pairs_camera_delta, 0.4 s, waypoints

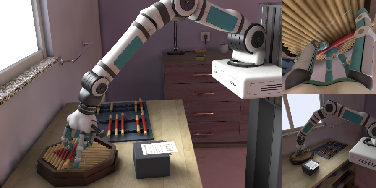R -234 190 1138, -33 89 30, -94 -33 -7, 11, tips 0 -13 147, 96 -31 142, 8 11 146, -8 11 147, -96 -31 142. Base. Camera 588, -4 -95 -31

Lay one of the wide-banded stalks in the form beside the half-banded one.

position x=+0 y=+0 z=+0 grip=-11 thumb thumb_x=+0 thumb_y=+4 thumb_z=-3 index index_x=+0 index_y=+0 index_z=+0 middle middle_x=+0 middle_y=-4 middle_z=-2 ring ring_x=+1 ring_y=-4 ring_z=-2 little little_x=-1 little_y=+0 little_z=-1 | base forward=+0 left=+1 turn_left=+0.0
